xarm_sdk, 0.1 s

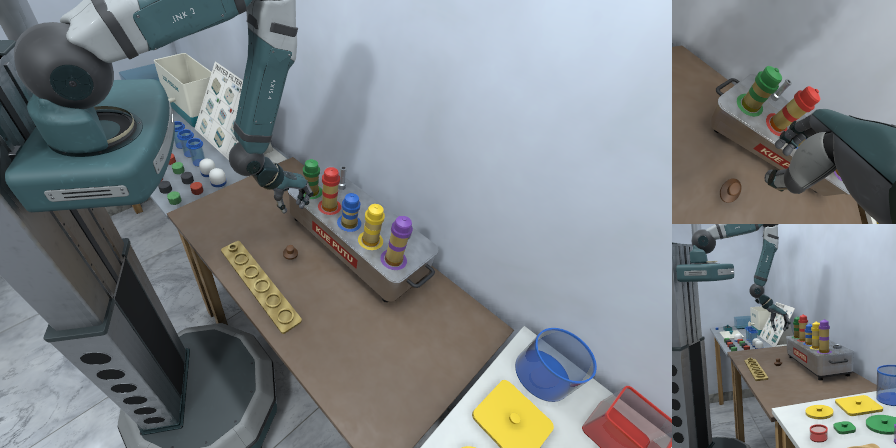R 386 152 202, 0 0 -100, 92 38 0, 34, tips 15 22 124, 24 71 126, 7 71 125. Camera 330 -589 900, 17 68 -72, 98 -18 6
arm.set_servo_cartesian([386.2, 152.1, 201.8, 179.9, -0.1, 112.4])
arm.set_gripper_position(298)
arm.move_thumb(15.0, 22.5, 124.3)
arm.move_index(24.2, 71.2, 125.7)
arm.move_middle(6.6, 71.0, 125.0)

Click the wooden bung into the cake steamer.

arm.set_servo_cartesian([378.6, 144.0, 148.2, 180.0, 0.0, 112.1])
arm.set_gripper_position(299)
arm.move_thumb(15.1, 22.5, 124.3)
arm.move_index(24.1, 71.7, 125.8)
arm.move_middle(6.5, 71.4, 125.7)
